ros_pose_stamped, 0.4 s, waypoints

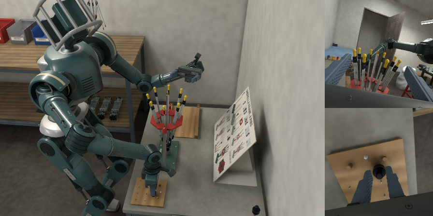R 488 -265 42, 0 -1 -100, 19 -98 1, 26. L 501 160 359, -14 -96 23, -99 15 1, 100. Base. Camera 828 -1162 1149, -25 78 -58, 95 30 -2
right_pose: {position: {x: 0.4882, y: -0.2653, z: 0.0423}, orientation: {x: 0.996, y: 0.093, z: -0.002, w: 0.006}}
right_gripper: {position: 0.0255}
left_pose: {position: {x: 0.5010, y: 0.1604, z: 0.3589}, orientation: {x: 0.409, y: -0.469, z: 0.508, w: 0.595}}
left_gripper: {position: 0.0997}
base: {forward: 0.0000, left: 0.0000, turn_left: 0.000}

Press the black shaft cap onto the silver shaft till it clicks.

right_pose: {position: {x: 0.4883, y: -0.2657, z: 0.0424}, orientation: {x: 0.996, y: 0.093, z: -0.001, w: 0.006}}
right_gripper: {position: 0.0000}
left_pose: {position: {x: 0.5009, y: 0.1605, z: 0.3592}, orientation: {x: 0.408, y: -0.469, z: 0.508, w: 0.595}}
base: {forward: -0.0001, left: 0.0001, turn_left: 0.000}
